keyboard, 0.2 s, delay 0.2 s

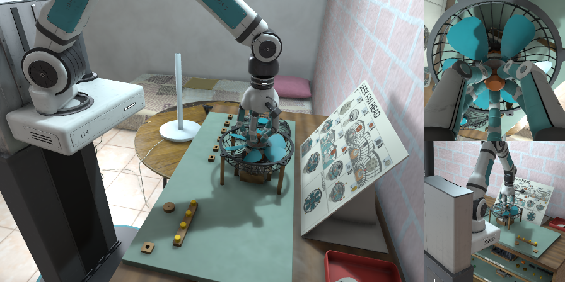R 128 420 720, 0 100 0, -76 0 66, 24, tips 0 -20 147, 19 -6 146, 12 17 146, -11 16 147, -17 -6 146. Base. Camera 567, 0 52 85, 100 0 0

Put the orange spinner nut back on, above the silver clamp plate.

> e22 x15
